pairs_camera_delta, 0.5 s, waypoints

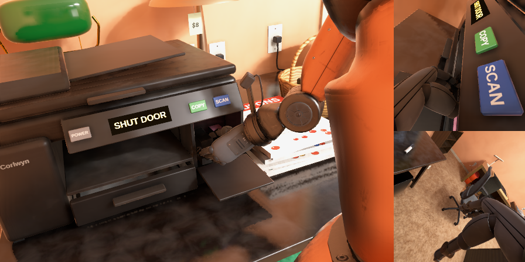R 542 -70 247, 8 89 45, 92 -24 31, 81, tips 13 -10 103, 18 89 104, 3 90 105, -11 90 102. L 21 24 687, -43 -1 90, 64 -71 30, 18, tips 13 -18 104, 13 -60 105, 5 -36 62, -8 -34 55. Camera 424, -8 -89 -45

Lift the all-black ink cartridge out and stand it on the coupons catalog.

R: position x=+0 y=+0 z=-1 | L: position x=+0 y=+0 z=+0 rotation rx=+0.0 ry=+0.1 rz=+0.0 grip=-18 thumb thumb_x=+1 thumb_y=-9 thumb_z=-1 index index_x=+1 index_y=+9 index_z=-1 middle middle_x=+0 middle_y=+0 middle_z=-8 ring ring_x=+0 ring_y=+0 ring_z=-5
